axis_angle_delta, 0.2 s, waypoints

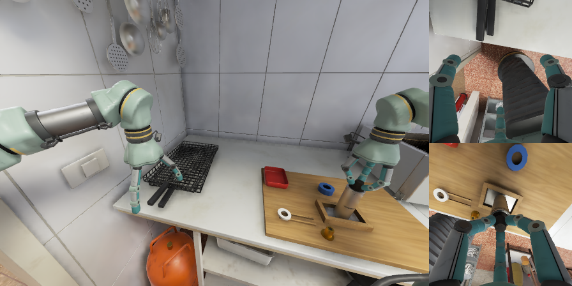R 229 -618 184, 0 0 -100, -76 -65 0, 21, tips 0 -18 147, 16 9 147, -16 9 146. L 482 -16 203, 0 0 -100, 0 -100 0, 142, tips 0 82 147, 71 -41 147, -71 -41 147. Base. Camera 107 -43 500, 81 -39 -44, -43 -90 0

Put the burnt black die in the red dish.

right position: 0.0 0.1 -0.4; rotation: -0.83 0.45 -0.33 0.1; gripper: 2.0; thumb: 0.0 0.1 0.0; index: -0.1 -0.1 0.0; middle: 0.1 0.0 0.0
left position: 0.0 0.1 0.0; rotation: -0.88 -0.47 0.12 0.1
base: 0.0 0.0 0.0
